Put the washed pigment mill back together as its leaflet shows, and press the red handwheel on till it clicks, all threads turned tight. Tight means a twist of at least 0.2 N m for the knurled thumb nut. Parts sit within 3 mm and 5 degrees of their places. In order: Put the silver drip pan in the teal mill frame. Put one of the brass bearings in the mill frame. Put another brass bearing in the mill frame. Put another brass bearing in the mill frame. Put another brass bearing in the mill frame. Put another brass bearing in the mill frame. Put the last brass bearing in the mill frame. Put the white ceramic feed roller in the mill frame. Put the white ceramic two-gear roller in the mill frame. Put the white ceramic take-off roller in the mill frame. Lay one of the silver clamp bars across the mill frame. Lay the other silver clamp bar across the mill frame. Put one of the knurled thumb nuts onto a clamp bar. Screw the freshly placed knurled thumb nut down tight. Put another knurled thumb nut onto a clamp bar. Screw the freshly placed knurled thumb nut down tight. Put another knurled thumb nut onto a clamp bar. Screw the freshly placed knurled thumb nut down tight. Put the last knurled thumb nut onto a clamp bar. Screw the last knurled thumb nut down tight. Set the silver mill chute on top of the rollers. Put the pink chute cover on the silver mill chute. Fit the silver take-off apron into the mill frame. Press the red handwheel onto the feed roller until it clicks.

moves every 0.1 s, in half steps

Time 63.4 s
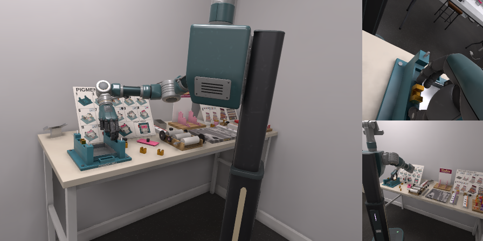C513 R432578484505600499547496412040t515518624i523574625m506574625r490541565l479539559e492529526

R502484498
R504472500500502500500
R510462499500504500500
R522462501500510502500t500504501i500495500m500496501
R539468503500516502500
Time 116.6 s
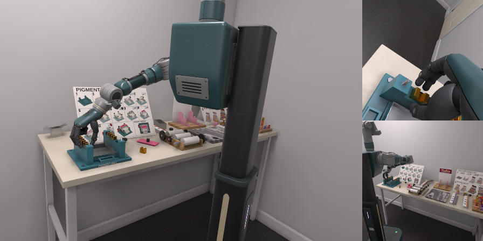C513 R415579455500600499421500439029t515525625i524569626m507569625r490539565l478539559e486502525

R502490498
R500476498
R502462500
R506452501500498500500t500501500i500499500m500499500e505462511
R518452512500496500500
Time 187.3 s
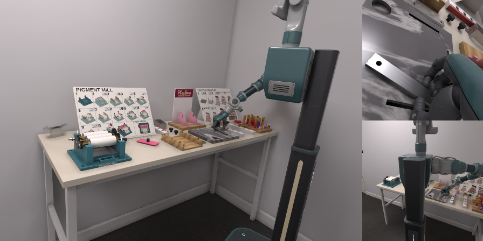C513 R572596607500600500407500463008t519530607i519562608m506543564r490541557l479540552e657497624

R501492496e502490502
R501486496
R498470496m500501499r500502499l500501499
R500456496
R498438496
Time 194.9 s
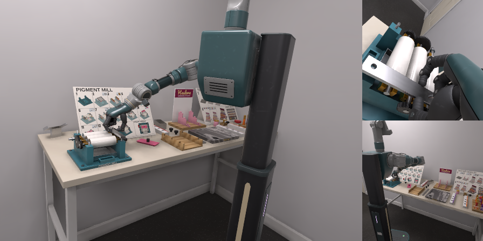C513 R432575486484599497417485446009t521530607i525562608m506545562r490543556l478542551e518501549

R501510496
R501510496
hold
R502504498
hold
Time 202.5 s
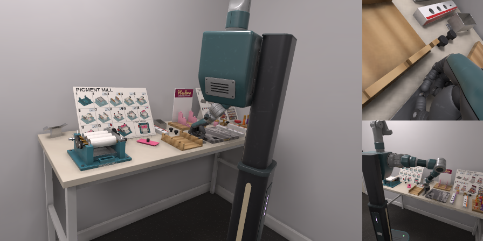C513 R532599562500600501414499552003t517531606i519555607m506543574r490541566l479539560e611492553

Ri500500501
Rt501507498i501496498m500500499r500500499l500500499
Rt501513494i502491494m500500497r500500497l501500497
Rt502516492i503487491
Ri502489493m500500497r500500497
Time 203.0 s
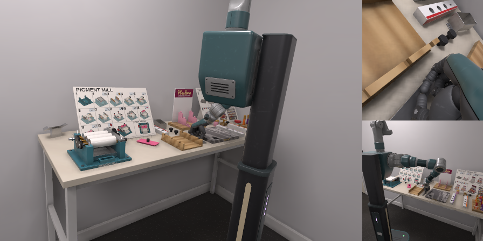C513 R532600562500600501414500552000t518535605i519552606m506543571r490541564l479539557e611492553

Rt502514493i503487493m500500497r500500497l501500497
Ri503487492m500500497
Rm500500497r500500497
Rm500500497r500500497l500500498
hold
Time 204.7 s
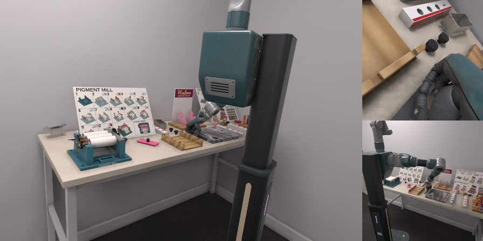C513 R526599573500600500414500552000t518535606i519552607m507545563r490542556l478542550e605493556

R471500544
R471500544
R473500542
R473500542
R475500539
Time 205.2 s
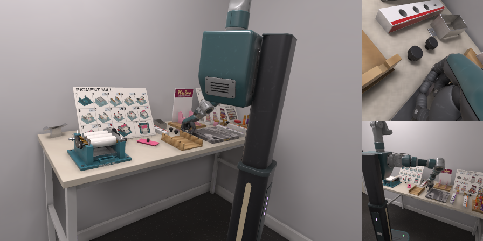C513 R519599583500600500414500552000t518535606i519552607m507545563r490542556l478542550e597494560

R478500535
R481500529e479506507
R487500522
R490500515
hold
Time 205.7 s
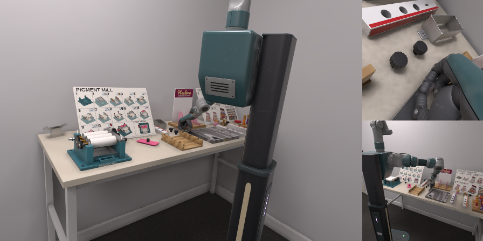C513 R514599591500600500414500552000t518535606i519552607m507545563r490542556l478542550e592495562

Rt501511494i502490494
Rt501504498i501496498
Rt500499500i500501500
R501500496t500498500
Rt500498500i500502500
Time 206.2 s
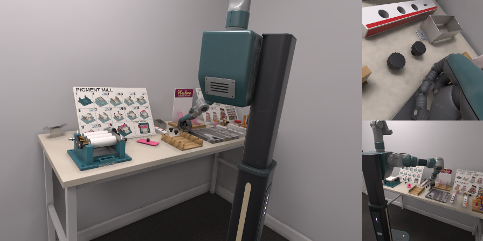C513 R514599592500600500414499552000t518534606i519553607m507545563r490542556l478542550e592495562

Rt500497500i500503500
Rt500494501i499508500m500499502r500499502l500499501
Rt499492501i497515500m500499505r500497503l501497503
Rt499496500i497515500m500498507r500499506l500499504
Rt500498500i499508501m500499507r500499504l500499503
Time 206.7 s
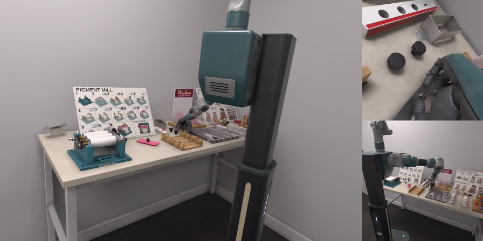C513 R514599592500600500414500552014t517527606i517568607m507543569r490540560l478540554e592495562

Ri500500501m500500506l500500506
Rt500502499i500499500r500500505l501499505
Rt500508497i501493497m500501500r500500503l501500502
Rt501514495i502488495m500500497r500501499l501501498
Rt501513495i502488495r500500497l501500497
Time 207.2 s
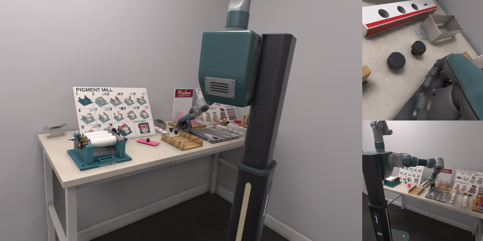C513 R514599592500600500414500552001t518536603i519559604m507544571r490541563l479540557e592495562

Rt500494503i499504503m500500502r500500502l500500502
R500490496t499488504m500499503r500500502l500500502
R500480496500498500500t499487504i498510504m500500502r500500502l500500502e506494499
R500474498500494500500t499491501i499508501m499500502r500500502l500500501e512492497
R500474498500488500500
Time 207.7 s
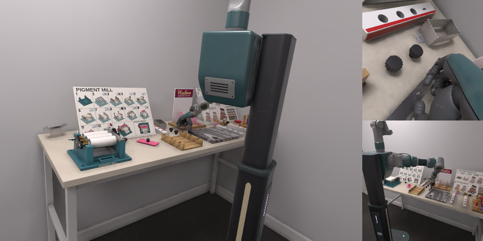C513 R514596592500600500413500550015t517525607i517568608m506543573r490540565l479539559e593494561

R498480498500482500500m500500501
R498486498500478498500e489478505
R498490500500476498500e487486506
R498496498500476500500
R496498497500478502500
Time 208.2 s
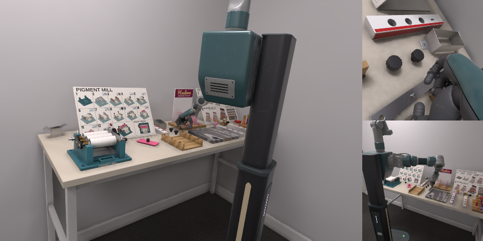C513 R513593593500600500406500533019t517523606i517571608m506543574r490540566l479539559e592490562

R497498492500478500500
R499498494500474500500
R498498496500466500500
R496498499500460500500
R494496497500458500500
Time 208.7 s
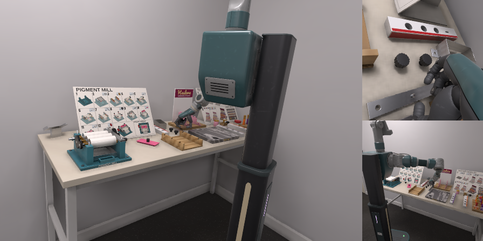C513 R512593594500600500400500504019t517523606i517571608m506543574r490540566l479539559e593496561

R494498499500458500500
R496498500500458500500
R498498500498458500500
R498498498498460500500
R496498500500460500500
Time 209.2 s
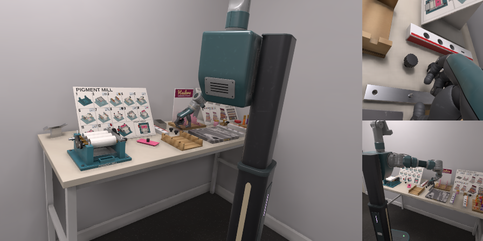C513 R511593594500600500405500467019t517523606i517571608m506543574r490540566l479539559e587501562

R496498500500460500500
R496498500500460500500
R498500500500464500500e456510505
R498498498500470500500
R498496498500478498500
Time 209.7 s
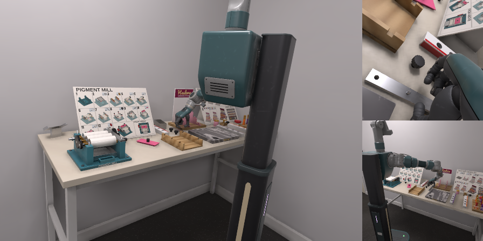C513 R510593595499600500420499439019t517523606i517571608m506543574r490540566l479539559e578503564

R500498498500486498500
hold
hold
hold
R496502500502500500500
R493504505
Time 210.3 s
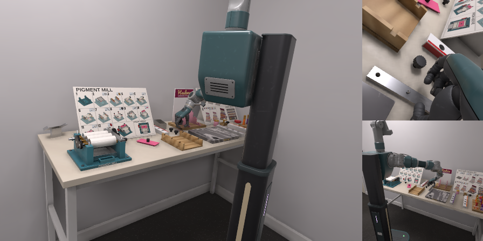C513 R510593595500600500423500436019t517523606i517571608m506543574r490540566l479539559e575504564

R492508503
R498510500
R500514498
R501518496
R501522496
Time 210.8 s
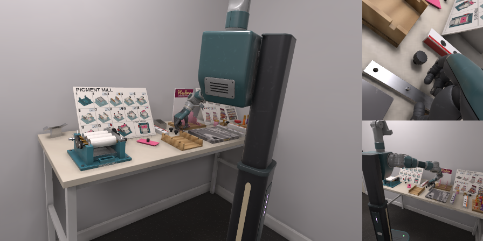C513 R509596596500600500423500436019t517523606i517571608m506543574r490540566l479539559e572507563

R501522496
R500518496
R500514496
R502506498
hold
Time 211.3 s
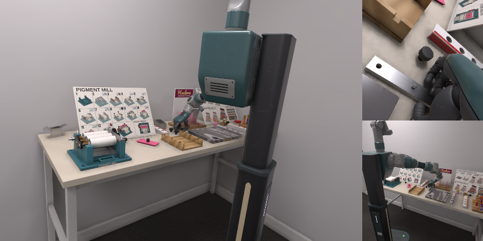C513 R509601596500600500423500436019t517523606i517570607m506543574r490540566l479539559e570510563

hold
hold
Rt500505500i500496501
hold
Ri500496501
Ri500496501
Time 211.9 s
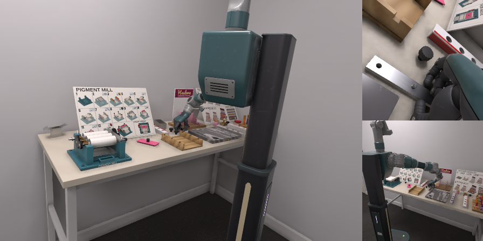C513 R509601596500600500423500436013t517527606i517567607m506543574r490540566l479539559e570510563

Rt500497500i500496501
Ri500496501
Ri500496501
Ri500496501
Ri500496501
Ri500498500
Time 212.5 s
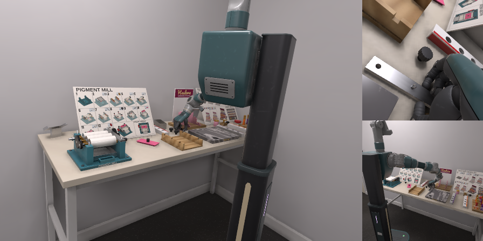C513 R509601596500600500423500436013t517524606i518561608m507543574r490540566l479539559e570510563

Rt501505499i501496498m500500499r500500499l500500499
Rt501511497i502492496m500500497r500500497l500500497
Rt501514495i502489494m500500497
Rm500500497r500500497
Rt501513494i502486493m500500497r500500497l501501498
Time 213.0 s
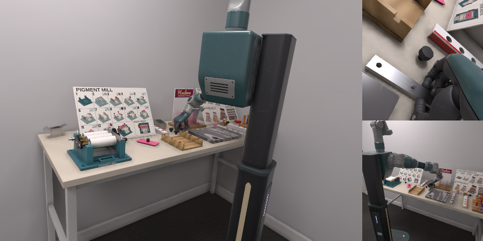C513 R509601596500600500423500436009t517528607i518561607m507543571r491540563l479539557e570510563

Rm500500497l501501498
Rm500500497r500500497l501501498
R501504496
Rm500500497r499500497l500500498
hold
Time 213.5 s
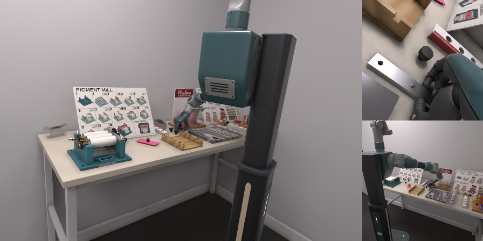C513 R509601596500600500423500436008t518529607i518561608m507543566r490540559l479541553e570510563

Rm500500497r500501498l500500498
hold
R501502496
R501498496t499512494m500501499r499501499l500501499
R501492496
R501480496
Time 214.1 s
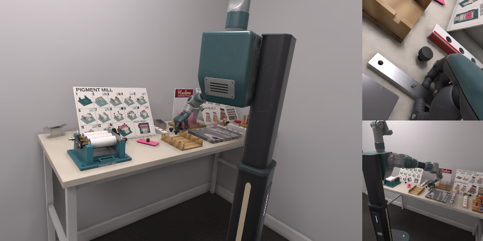C513 R509601596500600500423500436009t518529607i518561608m507544563r490542557l478541551e571510563

R502464498i503484491m500501499r500501499
R500446498
R500434496
R500424496
R500424498
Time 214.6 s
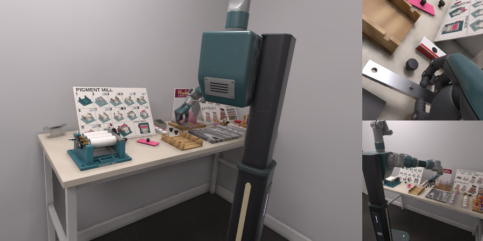C513 R509586596500600501423500436009t517529607i522561609m507545563r490542556l478542551e577502564

R500432498
R500448498
R500466498
hold
hold
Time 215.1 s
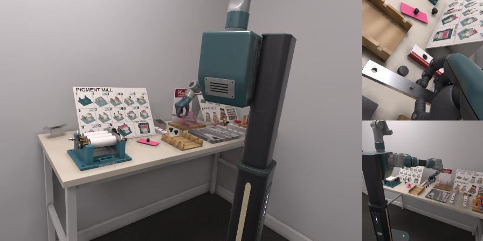C513 R509577596500600501423500436008t517529608i522561609m507545563r490542556l478542551e581498564

R501498496t502511493r500501499
hold
B500501499
B499507496
B497515491
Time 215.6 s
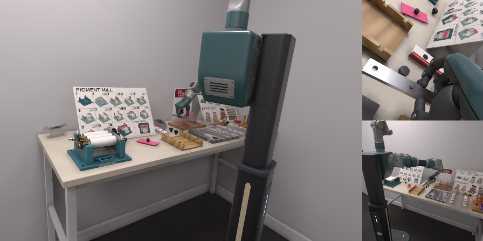C513 R510577596500600500423500437008t518530607i522561609m507545563r490543556l478542551e581498563

B496524486
B495532482
B494540478
B493547474
B493553470
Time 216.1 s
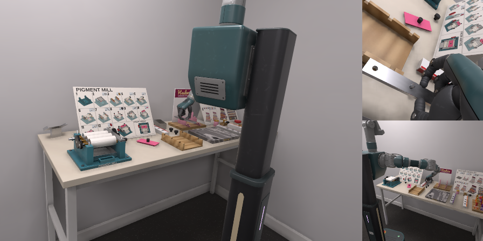C513 R512577583500600500419500442008t518530607i522561609m507545563r490543556l478542551e582498545

B493559467
B492563464
B491567462
B491570460
B491572459
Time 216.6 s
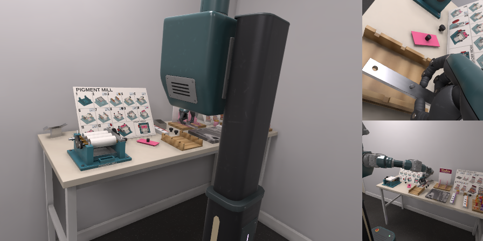C513 R515577558500600500412500453008t518530607i522561609m507545563r490543556l478542551e579498512

Rt502511493 B491573458
B491574459
B491574459
B491572460
B491569460
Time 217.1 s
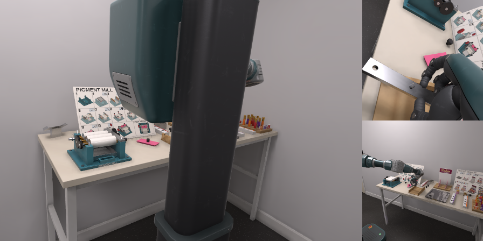C513 R513577527500600500405500468008t518530607i522561609m507545563r490543556l478542551e570498474

B491565462
B492560465
B493555469
Rt503511494 B493550472
B494543475
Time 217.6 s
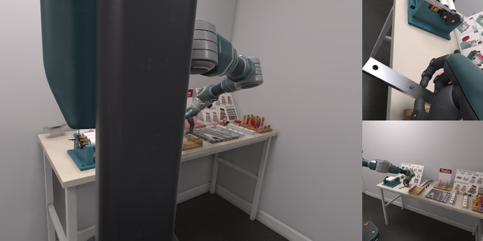C513 R510577507500600500402500478008t518529608i522561609m507545563r490543556l478542551e559498445

B495536479
B496528484
B496521489
B498512493
hold
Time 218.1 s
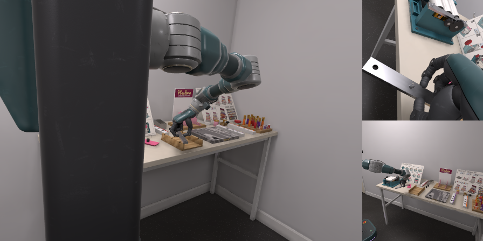C513 R508577496500600500401500484009t519529608i522561609m507545563r490543556l478542551e553498433

hold
hold
hold
hold
hold
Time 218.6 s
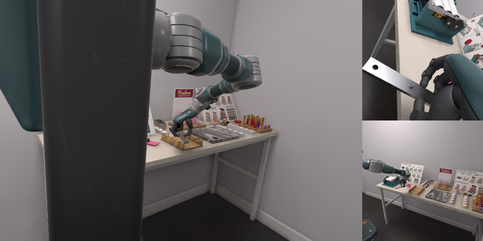C513 R508577497500600500401500484009t519529608i522561609m507545563r490543556l478542551e554498433

hold
hold
R500484496
R498470496
R491458495500504500500
R483458492500510500500
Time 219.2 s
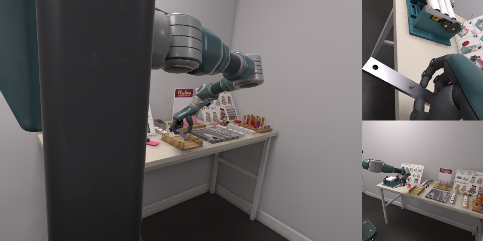C513 R507572496500600500401500485009t519529608i522561609m507545563r490543556l478542551e555496431

R472464489500520500500
R464472486502528500500
R453484482502534500500
R449492480500538500500
R445496479500540500500
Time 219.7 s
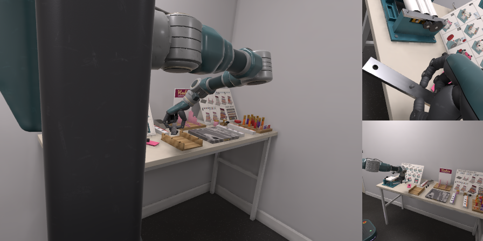C513 R498567493501600500400500510009t519529608i522561609m507545563r490543556l478542551e560494427

R445498479502540500500
R445498479502540500500t504511494i500484489
R445496479500542500500e500486502
R445496479500542500500
R443496479500542500500t500512493i503486491
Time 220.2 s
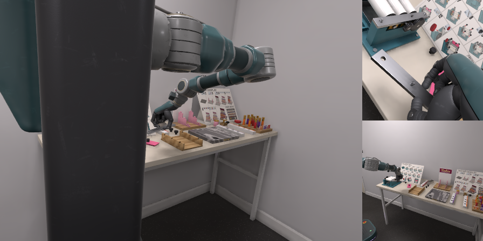C513 R485567489501600500409501541009t522529608i518561608m507545563r490543556l478542551e561491426

R445496477500540500500
R445496477502540502500
R445498479502542500500
R443496479500542500500
R443496481500542500500
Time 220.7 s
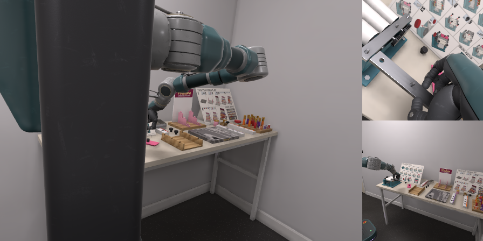C513 R470567483501600500432501573009t522529608i518561608m507545563r490543556l478542551e556491431

R443496481502542502500t498512494i503485491
R445496479502542502500
R445496479502542502500
R445496479500542500500i501484490e436512540
R443498479500542500500
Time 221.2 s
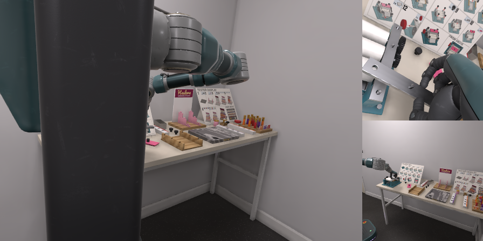C513 R456567479500600500463500593009t520529608i520561609m507545563r490543556l478542551e543496440

R443496479500540500500
R445498479500540500500
R445496479502540500500
R445498479502542500500
R445498479500542500500e412518521
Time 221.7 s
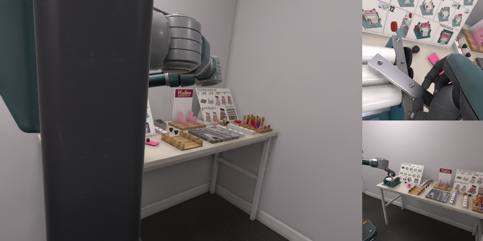C513 R442567474500600500499500600009t520529608i518560608m507545563r490543556l478542551e523501449

R445498479500540500500e411514517
R445496479500540500500e413512513
R445496477500540500500
R445496479500540500500
R445498479502540500500t498512492i503485490
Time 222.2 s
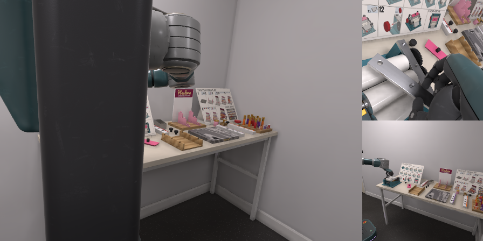C513 R427567469500600499535501594009t520529608i518560608m507545563r490543556l478542551e500505452

R447498478502540500500e412512493
R447498478500540500500e408494491
R447498478500540500500e412476491
R447498480502538500500e411482485
R455504481502534500500t502511494e423492481
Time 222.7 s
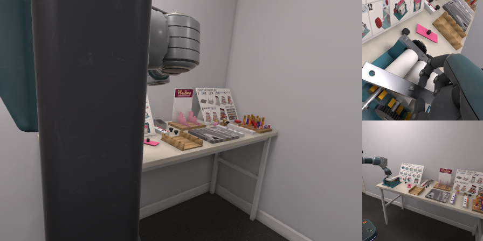C513 R414567465500600500566500575008t517529608i524561609m507545563r490543556l478542551e477504449

R464510484500528500500e437494482
R477514491500518500500e462498487
R485514494500510500500e474506489
R495510495t503512492i497484489e491504495
Re496502499
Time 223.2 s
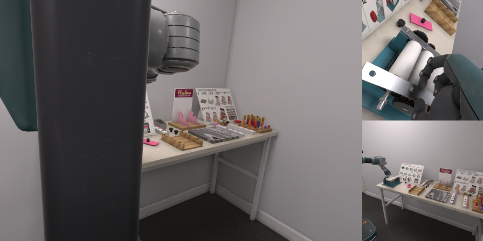C513 R408571463500600500577500564008t517529609i524560608m507545563r490543556l478542551e468504446

hold
Rt503512492i500485491
hold
hold
R502498500491502509500
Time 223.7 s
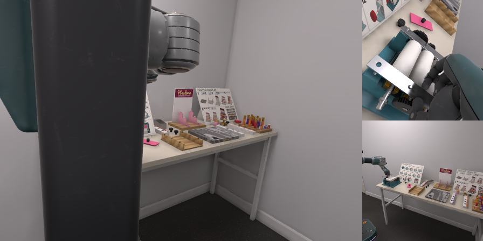C513 R408571463500600500577500564009t520528609i518560608m507545563r490543556l478542551e468504446

R506500501480504517500
R510500503476504521500t500513491i503486492
R508500503476504521500
R506500501476504519500
R506502501476502519500
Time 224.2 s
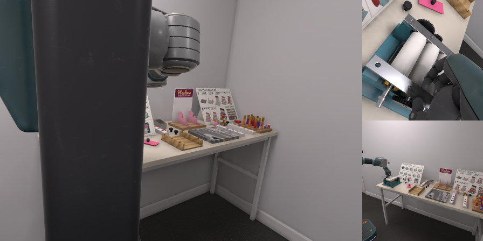C513 R409571463485597483577522560009t520528609i519560608m507545563r490543556l478542551e478506449

R504504500480502517500
R504506500488502514500
R502508498495500507500
R500508496
R498506496
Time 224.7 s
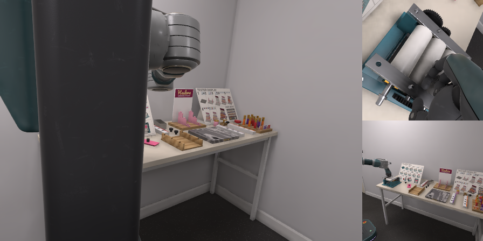C513 R410573463474592471574538555009t520529609i519560608m507545563r490543556l478542551e484509449

R500504498500500500500t499513491
R500504498
R500506498
hold
hold
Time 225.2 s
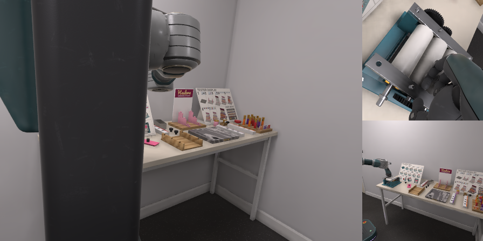C513 R410574463474592471574538555009t520529608i519560608m507545563r490543556l478542551e484509449

R500496496
R500488496502500498500
R498484496507496491500
R498484496514490486500e472478499
R495486495518488482500
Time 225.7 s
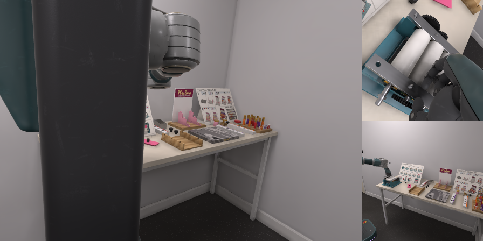C513 R410572463482595476574529561009t520529608i519560608m507545563r490543556l478542551e481507449

R497488494516490482500t498513492
R498492496511494489500
hold
hold
hold
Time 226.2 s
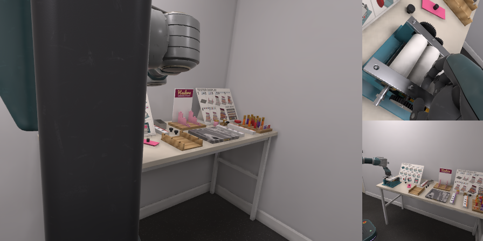C513 R410571463489598482573520565009t519529609i519560608m507545563r490543556l478542551e477505449

R500498496499506504500
R499498494495512509500
R501502496491510511500
R502506498491504511500
R502506498
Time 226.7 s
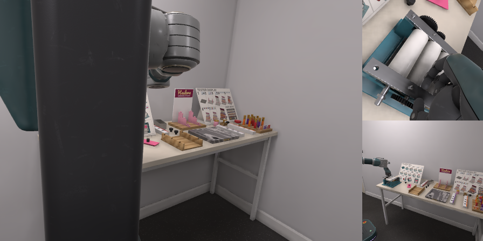C513 R410572463480595477575529559009t519529608i519561608m507545563r490543556l478542551e480507449

R500504498
R498504498
R498506498
R500506496
R501504496
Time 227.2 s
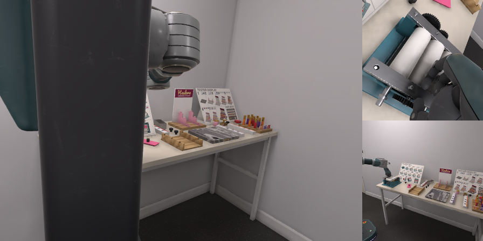C513 R409573463480595477575530559009t519529608i519561608m507545563r490543556l478542551e481508449

Rt498513491
hold
R500498496
hold
R500496496
R500488496
